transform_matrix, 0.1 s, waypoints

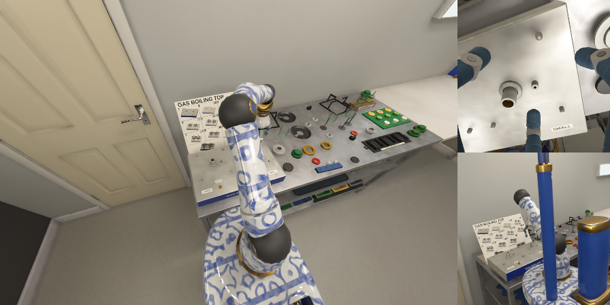R 536 -209 1006, -1 -1 -100, -75 -66 1, 94, tips 0 -56 147, 47 27 147, -47 27 147. Base. Camera 14 127 1595, 61 -19 -77, -31 -95 0
matrix: 0.659 -0.752 -0.009 0.536 -0.752 -0.659 -0.009 -0.209 0.000 0.013 -1.000 1.006; gripper: 0.094; thumb: 0.000 -0.056 0.147; index: 0.047 0.027 0.147; middle: -0.047 0.027 0.147
base: 0.000 0.000 0.000

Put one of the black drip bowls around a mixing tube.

matrix: 0.659 -0.752 -0.003 0.543 -0.752 -0.659 -0.011 -0.217 0.006 0.010 -1.000 1.006; gripper: 0.137; thumb: 0.000 -0.079 0.147; index: 0.068 0.039 0.147; middle: -0.068 0.039 0.147
base: 0.000 0.001 0.000
